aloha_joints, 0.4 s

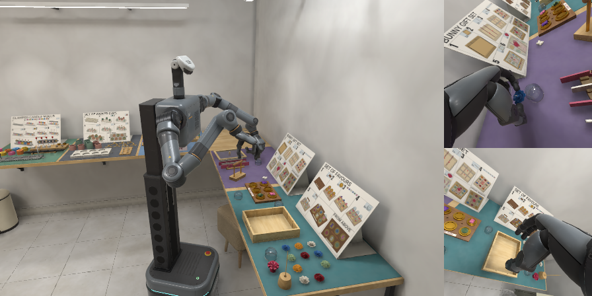R joints 18 48 -12 144 42 -101 40, 469 -190 352, -1 -1 -100, 98 21 -1, 63, tips 17 7 124, 27 86 125, 6 86 125, -13 40 66. L joints 8 88 -39 78 138 -40 -77, 441 555 81, 1 0 -100, -79 61 -1, 17, tips 17 -22 108, 26 -66 109, 6 -44 72, -13 -40 64. Torso joints 787. Base. Camera 652 -1449 871, -23 91 -35, 97 24 -1
[0.134, 1.533, -0.673, 1.365, 2.410, -0.699, -1.342, 0.18, 0.017, -0.022, 0.108, 0.026, -0.066, 0.109, 0.006, -0.044, 0.072, -0.013, -0.040, 0.064, 0.311, 0.833, -0.218, 2.509, 0.728, -1.755, 0.696, 0.65, 0.017, 0.007, 0.124, 0.027, 0.086, 0.125, 0.006, 0.086, 0.125, -0.013, 0.040, 0.066, 0.787, 0.000, 0.000, 0.000]

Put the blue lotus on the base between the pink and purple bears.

[0.219, 1.606, -0.722, 1.649, 2.265, -0.637, -1.157, 0.16, 0.017, -0.022, 0.107, 0.026, -0.065, 0.109, 0.006, -0.044, 0.072, -0.013, -0.040, 0.064, 0.311, 0.833, -0.219, 2.508, 0.728, -1.754, 0.696, 0.65, 0.017, 0.007, 0.124, 0.027, 0.087, 0.125, 0.006, 0.086, 0.125, -0.013, 0.040, 0.066, 0.787, 0.000, 0.000, 0.000]
